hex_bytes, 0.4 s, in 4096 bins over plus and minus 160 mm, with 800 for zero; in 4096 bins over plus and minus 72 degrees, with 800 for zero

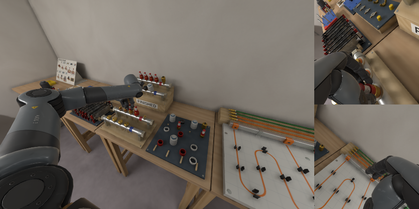R 470 175 101, 0 100 -1, 38 1 93, 96, tips 17 -13 122, 29 106 123, 6 107 125, -18 107 121. L -189 448 588, 17 98 -11, 85 -20 -48, 17, tips 17 -30 123, 25 -63 124, 6 -64 125, -13 -40 61. Base. Head 22 36. Camera 579, 0 58 81, 100 0 0

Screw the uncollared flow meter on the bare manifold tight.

80080080080080080000080080080080080080080080080080080080080D8098078036F6D18F968008008008008008008008008007FF7F37E6800800800800800
